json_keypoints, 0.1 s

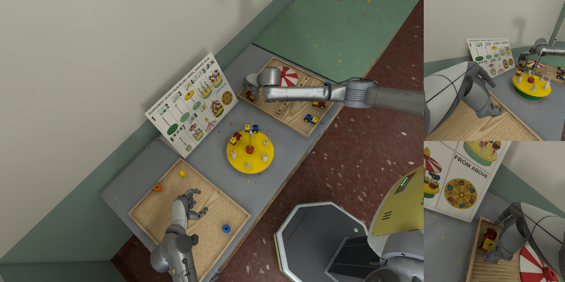R 778 -269 43, 2 0 -100, 96 -28 2, 51, tips 11 5 134, 16 96 136, 7 47 80, -11 44 71. L 568 314 173, -15 -64 -75, -89 41 -18, 31, tips 13 -18 134, 17 -84 135, 7 -47 80, -11 -44 71. Base. Camera 340 355 1013, 38 -26 -89, -75 -65 -13
{"right": {"points": [776.1, -269.1, 162.8, 744.1, -259.5, 42.2, 812.0, -279.1, 43.4], "thumb": [11.0, 4.7, 134.2], "index": [16.0, 96.4, 135.7], "middle": [7.1, 46.7, 80.1], "ring": [-10.9, 43.7, 70.9]}, "left": {"points": [585.5, 390.3, 263.5, 544.8, 324.1, 168.5, 590.7, 302.9, 177.5], "thumb": [13.2, -17.8, 134.1], "index": [16.7, -83.8, 135.2], "middle": [7.0, -47.0, 79.8], "ring": [-10.7, -43.5, 71.4]}, "base": [0.0, 0.0, 0.000]}

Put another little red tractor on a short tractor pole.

{"right": {"points": [776.2, -268.3, 146.8, 746.2, -259.1, 26.3, 810.2, -278.1, 27.4], "thumb": [10.9, 6.9, 134.2], "index": [15.9, 93.4, 135.7], "middle": [7.1, 46.7, 79.5], "ring": [-10.9, 43.6, 70.3]}, "left": {"points": [585.5, 390.3, 263.5, 544.8, 324.2, 168.5, 590.8, 302.9, 177.6], "thumb": [13.5, -17.9, 134.1], "index": [16.7, -83.9, 135.9], "middle": [7.0, -47.0, 79.9], "ring": [-10.7, -43.5, 71.5]}}
